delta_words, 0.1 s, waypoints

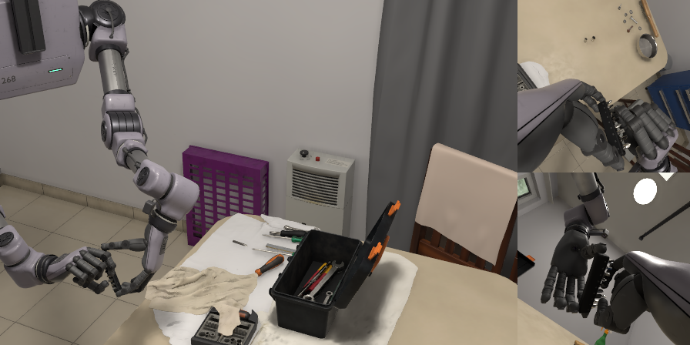R -320 898 1145, 84 39 -38, 38 -92 -12, 8, tips 15 30 108, 22 62 109, 5 44 74, -11 40 65, -27 37 59. L -318 895 1184, -91 40 -3, -36 -78 52, 87, tips 13 7 124, 25 -100 124, 5 -90 125, -14 -87 121, -36 -87 109. Base. Camera 1168, 0 48 88, 100 0 0

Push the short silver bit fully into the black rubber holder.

R left 4 up 3 near 8 close 1t500500500i500500500m500500500r500500500l500500500 L near 1 tipaway 0 close 14t503484503i499514502m500501500r500499500l500499500 B500500500
